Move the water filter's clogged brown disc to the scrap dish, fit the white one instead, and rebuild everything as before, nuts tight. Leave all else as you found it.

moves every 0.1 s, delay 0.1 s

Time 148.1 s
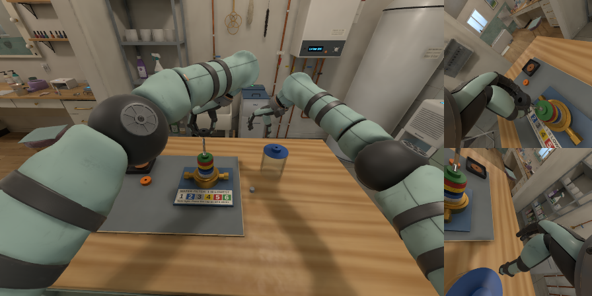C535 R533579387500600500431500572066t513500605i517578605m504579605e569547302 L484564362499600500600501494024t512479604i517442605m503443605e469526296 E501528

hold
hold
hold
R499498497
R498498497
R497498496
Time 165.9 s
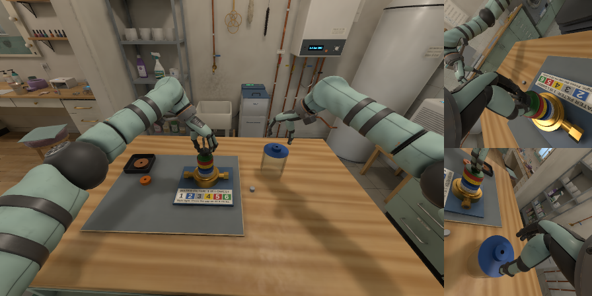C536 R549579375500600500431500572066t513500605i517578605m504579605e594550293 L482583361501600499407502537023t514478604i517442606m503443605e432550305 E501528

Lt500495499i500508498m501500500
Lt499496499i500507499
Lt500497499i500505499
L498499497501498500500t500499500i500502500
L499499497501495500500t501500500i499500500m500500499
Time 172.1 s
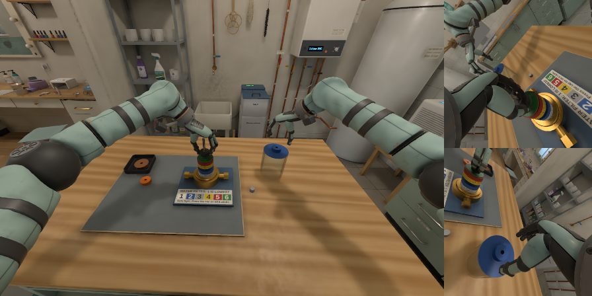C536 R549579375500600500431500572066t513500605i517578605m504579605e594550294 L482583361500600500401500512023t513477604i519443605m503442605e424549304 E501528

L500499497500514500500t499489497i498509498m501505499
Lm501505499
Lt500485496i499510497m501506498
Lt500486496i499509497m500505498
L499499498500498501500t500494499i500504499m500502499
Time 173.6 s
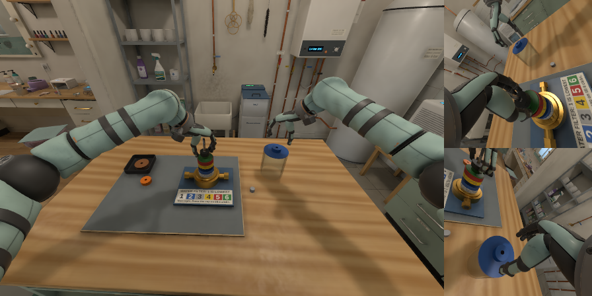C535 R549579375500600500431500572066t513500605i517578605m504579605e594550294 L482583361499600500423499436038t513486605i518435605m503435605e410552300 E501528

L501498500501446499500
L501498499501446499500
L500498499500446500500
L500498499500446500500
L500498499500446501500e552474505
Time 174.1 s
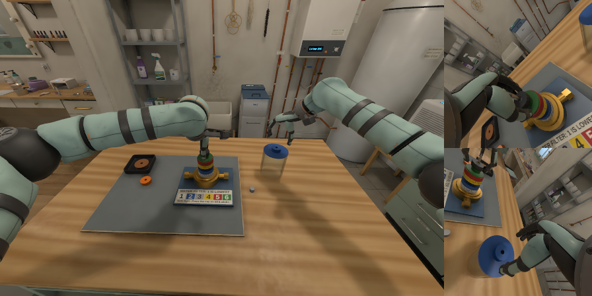C535 R549579376500600500431500572066t513500605i517578605m504579605e594550294 L483584361500600500514499401039t513486605i518435605m503435605e419539302 E501528

L500498499500446501500
L499497499500446501500
L499497498500450501500
L499499498500455501500e556500492
L499500497500462500500e556502490
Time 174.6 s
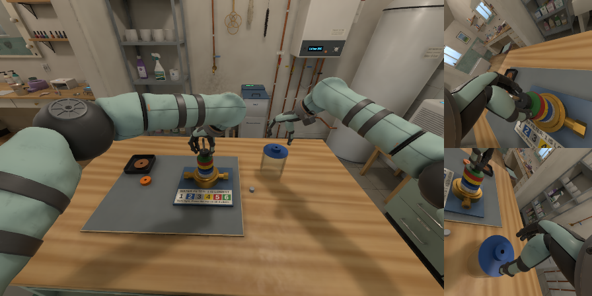C535 R549579375500600500431500572066t513500605i517578605m504579605e593550294 L482584361500600500591500459039t513486605i518435605m503435605e447529303 E501528

L500496498501478500500
L500494499501493500500
hold
hold
hold
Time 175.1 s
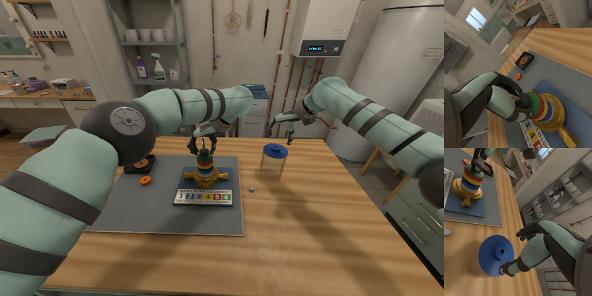C536 R548579375500600500431500572066t513500605i517578605m504579605e593550294 L482583361500600500600500494039t513486605i518435605m503435605e462529299 E501528

hold
Lt500495500i500505500m500505500
hold
Lt500495500i500505500m500505500
L498499498t500495500i500505500m500505500
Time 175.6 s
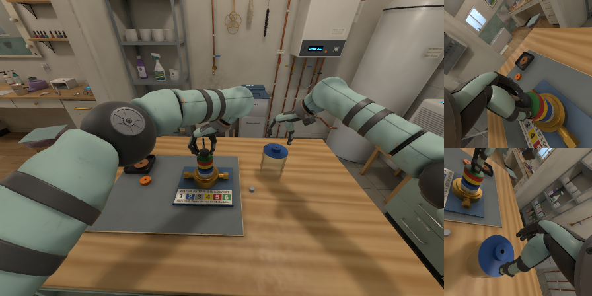C536 R549579375500600500431500572066t513500605i517578605m504579605e594550294 L482583361499600500600501494032t513483605i518439605m503439605e462529299 E501528

Lt500496500
Lt500491498i499505499m500502499
Lt502473490i499516494m500507497
Lt505460479i499526488m501513494
L498499498500513500500t505460479i499526488e491490500
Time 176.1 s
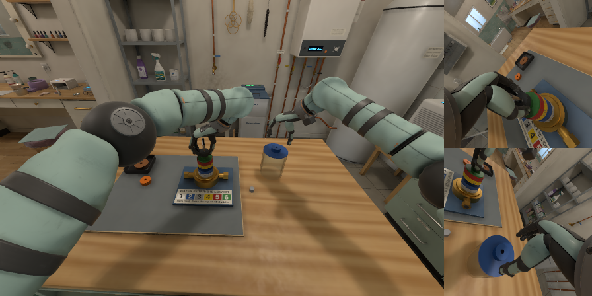C536 R549579375500600500431500572066t513500605i517578605m504579605e593550294 L482583361499600500600500494023t513479604i518443605m503443604e462529299 E501528

L497499498500536500500i500528488m501514495
L497499498500552499500t505463481i501527489m501513495
L498499498499557499500t504467485i500523491m500511496
L499499499499558499500t502474490i499519494m500508497
L499499499500558499500t501481494i498514496m500505498
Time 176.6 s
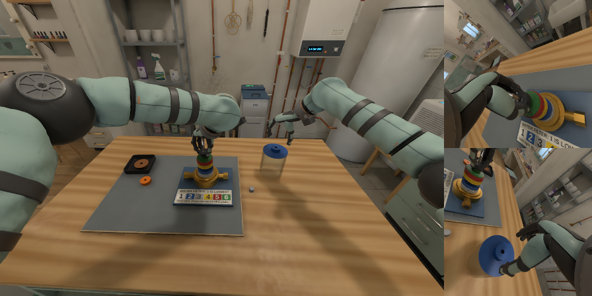C535 R548579376500600500431500572066t513500605i517578605m504579605e593550294 L482584361499600499566500425022t513478604i519442605m503444604e443520300 E501528

L500499498500558499500t501487496i498510497m500503499
L500499498500557500500t501491498i499508499m501502500
L499499498500557500500t501493499i500507499m501502500
L499499498500558499500t501489497i499511497m501504499
L500499498499558499500t501487497i499513497
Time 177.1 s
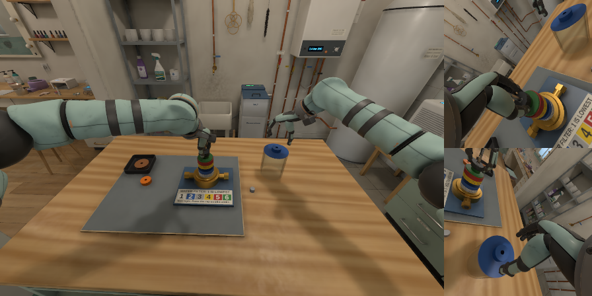C536 R549579375500600500431500572066t513500605i517578605m504579605e594550294 L483584361499600500464499407024t513478604i518441606m503443605e414530298 E501528

L500499498500558500500t501487496m500505498
L499499498500558499500t502482494i499516495m500507497
L499499498499557499500t502481494m501507498
L500499498500554499500m501506498
L500498498500549500500t502480493i500517495m501507498e555512514
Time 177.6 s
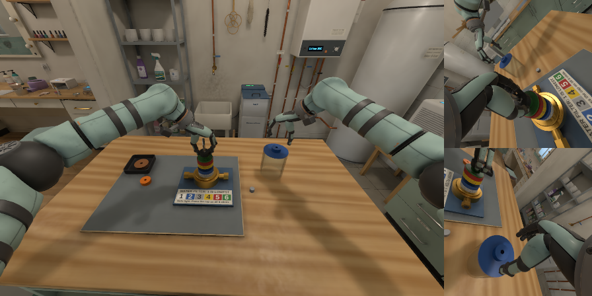C536 R549579375500600500431500572066t513500605i517578605m504579605e594550294 L482584361500600500401500489023t512478604i518442605m503443605e415547301 E501528

L499498498500543500500i500516495e566506511
L499499497500528500500t502481494m501506498
Lt502482495i498515496
Lt502482495i498514496m500505498
Lt502483496i499512497m500504499
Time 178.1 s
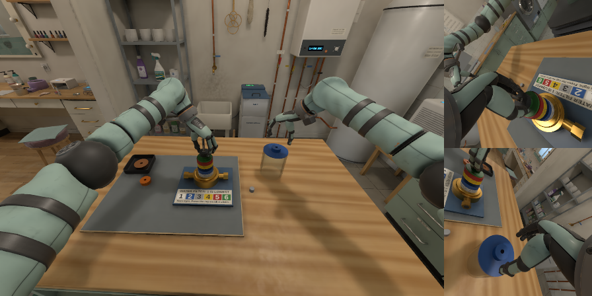C536 R549579375500600500431500572066t513500605i517578605m504579605e594550294 L482583361501600500409501541023t512479604i518443605m503444605e437550305 E501528

R499499498t500502500i500498500m500498500 Lt502487497i500509498m500503499
R498507496t500505500i500496500m500495500 L499499497501498501500t501495499i500504499m501501500
R496517494i500496500m500495500 L499499497501495501500t500501500i499500500m501500500e496506501
R497521495t500505500i500496500m500495500 L499499497500488500500t500501500i500499500m500499500
R499519497t500505500i500496500m500495500 L498499498500479500500t501501500i500498500m500498500
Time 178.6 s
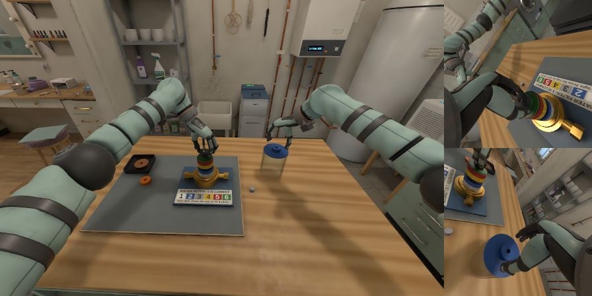C536 R548585374500600500431500572057t513504605i517574605m504574605e595552293 L483583361500600500407500536026t511481605i518442605m504443605e435551306 E501528

R499511498t500501500i501500500m500499500 L498498498500465500500t501501500i500497500m500497500
R498502498t500512500i500493500m500496500 L499498498500453500500t501505500i500495500m500495500e456511490
Rt500501500i500499500m500498500 L499498498501447500500t501506500i500495500m500494500
Rt500512499i500492500m500495500 L499498498501446499500t501504500
Rt500497500i500501500m499500500 L500498498501447499500
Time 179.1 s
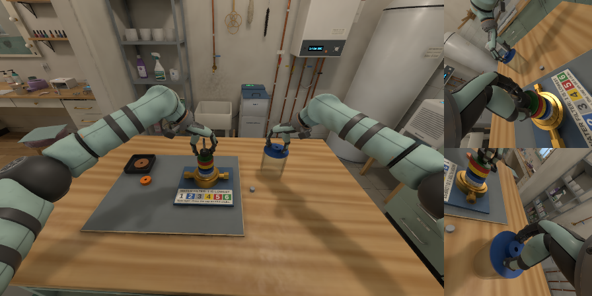C536 R548589374500600500431500572045t513512605i518569605m504569605e596555293 L482584361499600500409499458037t512486605i518436606m503437605e415555301 E501528

R501499499i500501500m500501500 L501498499500447499500
L502498499500446499500
L501498499501446499500
L500498499501446500500
L500498499500446500500
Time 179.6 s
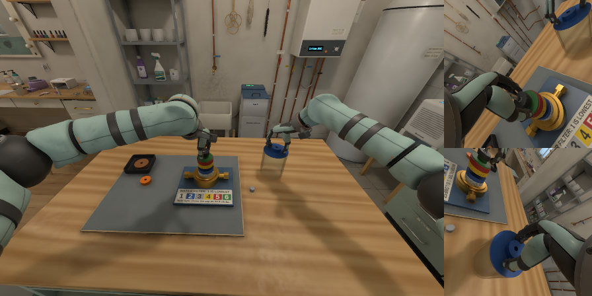C536 R548589374500600500431500572047t513510605i518569606m504570605e596556293 L482584361500600500487500401039t513486605i518435606m503435605e413543300 E501528

L500498500500446500500
L500498499500446501500e554476505
L500498499500446501500
L500497499500446501500
L500497498500451500500
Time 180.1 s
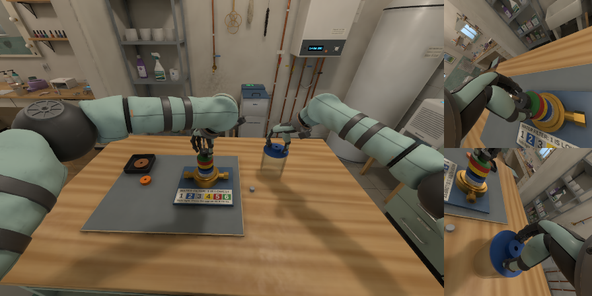C536 R548589374500600500431500572047t513510605i518569606m504570605e596555293 L482584361500600500579500438039t513486605i518435606m503435605e437531303 E501528

L499499497500457501500e556501492
L498499497500465501500e555502489
L500495498501481500500
hold
hold
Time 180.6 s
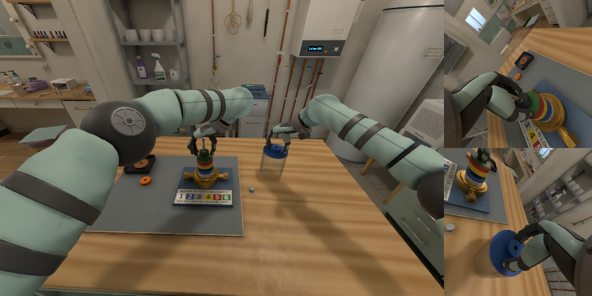C535 R548589374500600500431500572047t513510605i518569606m504570605e595556293 L482583361500600500600500494039t513486605i518435606m503435605e462529299 E501528

hold
hold
hold
hold
R500499499
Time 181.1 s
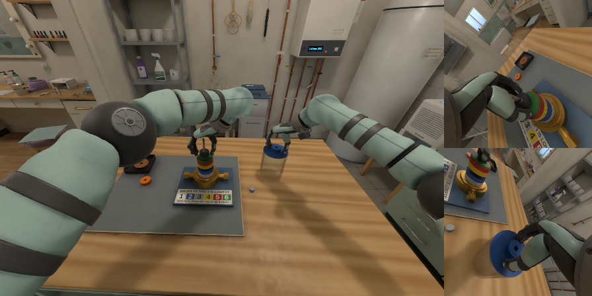C536 R548589374500600500431500572047t513510605i518569606m504570605e595556293 L483584361499600500600500494039t513486605i518435606m503435605e463529299 E501528

hold
hold
Lt500497500i500502500m500501500
Lt500493500i500506500m500505500
R499498498
Lt500495500i500506500m500505500
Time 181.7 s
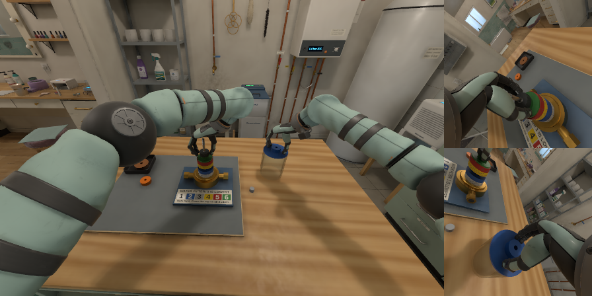C535 R548590374500600500431500572047t513509605i518569606m504570605e595556293 L483584361499600500600500494032t513483605i518439606m503438605e463529299 E501528

Lt500500499i500505500m500505500
Lt500497499i499503499m500501500
Lt502480494i499512496m500505498
Lt504464486i499522492m500509496
Lt506456477i499528487m501513494
L497499498500515500500t506456475i499530486m501513494
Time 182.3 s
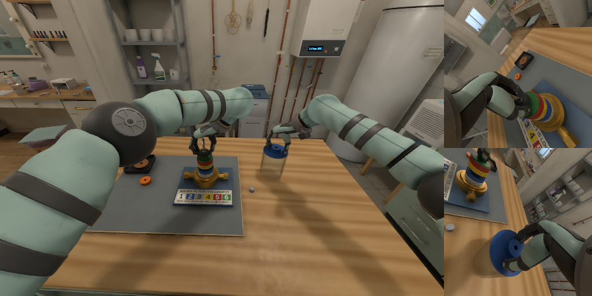C536 R548590374500600500431500572047t513509605i518569606m504570605e595556293 L483584361500600500600500494023t513479604i518443605m503443604e462529299 E501528

L497499498500537500500t505458476i498529486e463476500
L497498498500550499500t504460478i499527487m500512495
L497498498499554499500t503465482i499524490m500510496
L498499498500554500500t501470487i499520492m500508497
L498499498500554500500t500476491i500516495m501505498
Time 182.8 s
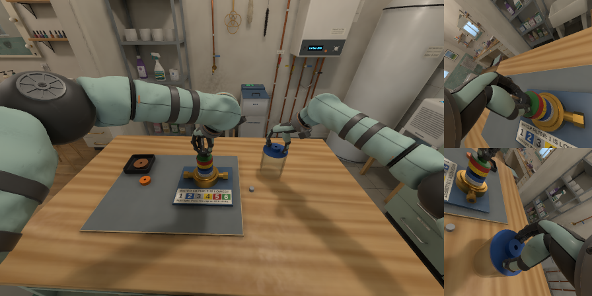C536 R548589374500600500431500572047t513509605i518569606m504570605e595555293 L482583361500600499567500426022t515478604i517443605m503444604e443520300 E501528

L498498498500554499500t499481494i500513496m501504499
L498499498500554499500t498484495i499512497m501504499
L498499498500554500500
L499499499500553500500t499478493i500517495m501506498
L499499499500553500500t500472489i500521492m501509497
